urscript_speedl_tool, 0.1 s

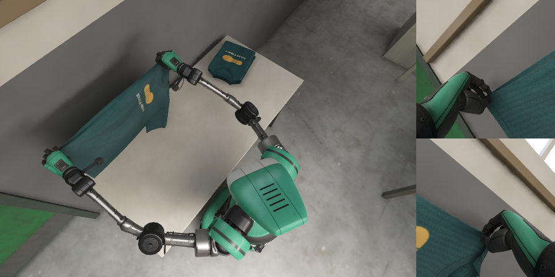R -239 891 795, -61 64 47, -51 -77 39, 0, tips 15 45 122, 19 59 125, 5 58 125, -12 53 122, -28 55 109. L -620 892 316, -61 64 47, 50 77 -40, 1, tips 18 -43 123, 25 -59 126, 3 -59 126, -13 -52 122, -28 -54 109. Base. Camera 2248, 0 92 40, 100 0 0

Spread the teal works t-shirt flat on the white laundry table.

speedl(in_tool([0.002, -0.070, 0.010, 0.10, -0.03, 0.04]), a=5) # right
rq_move(255) # right
set_thumb([0.000, 0.000, 0.000]) # right
set_index([0.000, 0.000, 0.000]) # right
set_middle([0.000, 0.000, 0.000]) # right
set_ring([0.000, 0.000, 0.000]) # right
set_little([0.000, 0.000, 0.000]) # right
speedl(in_tool([0.002, 0.067, 0.013, -0.07, 0.01, -0.01]), a=5) # left
rq_move(255) # left
set_thumb([0.000, 0.000, 0.000]) # left
set_index([0.000, 0.000, 0.000]) # left
set_middle([0.000, 0.000, 0.000]) # left
set_ring([0.000, 0.000, 0.000]) # left
set_little([0.000, 0.000, 0.000]) # left
set_base([0.000, 0.000, 0.00])
